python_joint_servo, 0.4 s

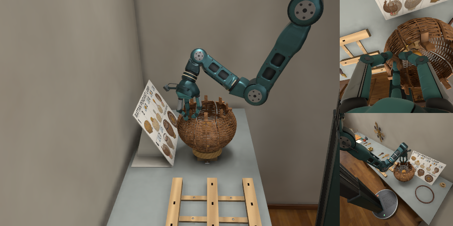R joints 3 19 107 35 -103 133, 485 39 246, -2 -2 -100, -51 -86 3, 16, tips 0 -19 153, 13 8 153, -13 7 153. Torso joints 831. Base. Camera 99 1186 855, 34 -83 -44, -93 -35 -7
arm.servo_j([0.046, 0.327, 1.869, 0.603, -1.803, 2.323])
arm.gripper.move(0.016)
arm.move_thumb(0.000, -0.019, 0.153)
arm.move_index(0.013, 0.008, 0.153)
arm.move_middle(-0.013, 0.007, 0.153)
torso.move(0.831)
base.move(0.000, 0.000, 0.000)

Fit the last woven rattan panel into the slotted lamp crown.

arm.servo_j([0.046, 0.327, 1.868, 0.603, -1.802, 2.323])
arm.gripper.move(0.033)
arm.move_thumb(0.000, -0.028, 0.152)
arm.move_index(0.023, 0.013, 0.153)
arm.move_middle(-0.023, 0.014, 0.152)
